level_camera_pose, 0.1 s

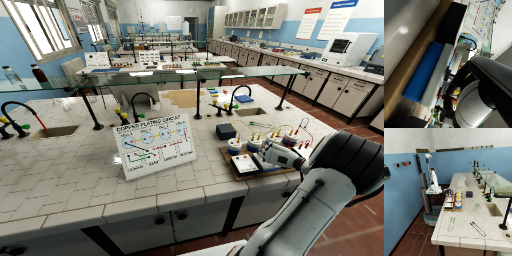R 452 613 622, 15 37 92, -98 -4 17, 0, tips 23 53 154, 26 79 156, 9 64 89, -14 60 80, -31 60 72. Base. Camera 1599, 0 58 81, 100 0 0
R613653406515537592402496517000t500500500i500500500m500500500r500500500l500500500 B500500500

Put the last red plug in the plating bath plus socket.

Rt501498500i500502500m500499500l501500500
